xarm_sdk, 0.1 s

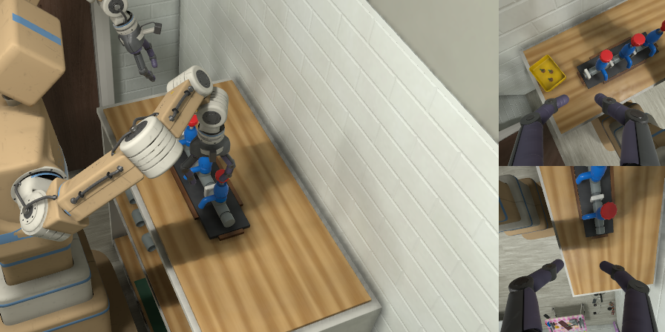R 416 -223 270, 0 0 -100, 98 -22 0, 56, tips 0 -36 145, 0 36 146. L 421 190 274, 38 -18 -91, -43 -90 0, 40, tips 0 28 146, 0 -28 147. Base. Camera -47 -1191 1512, 34 58 -74, 91 -41 10
right.set_servo_cartesian([416.2, -222.7, 269.8, 179.7, 0.0, 77.5])
right.set_gripper_position(375)
right.move_thumb(0.0, -36.4, 145.5)
right.move_index(0.0, 35.8, 146.5)
left.set_servo_cartesian([420.7, 190.0, 274.3, 179.8, -25.0, -25.3])
left.set_gripper_position(267)
left.move_thumb(0.0, 28.0, 145.9)
left.move_index(0.0, -28.1, 147.0)
base.move(0.0, 0.0, 0.0)

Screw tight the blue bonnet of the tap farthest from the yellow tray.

right.set_servo_cartesian([409.5, -229.7, 265.3, 180.0, 0.1, 77.7])
right.set_gripper_position(379)
right.move_thumb(0.0, -36.9, 145.5)
right.move_index(0.0, 36.0, 146.5)
left.set_servo_cartesian([420.9, 189.9, 274.3, 179.8, -25.0, -25.3])
left.set_gripper_position(268)
left.move_thumb(0.0, 28.2, 146.6)
left.move_index(0.0, -28.2, 146.9)
base.move(0.0, -0.2, 0.0)
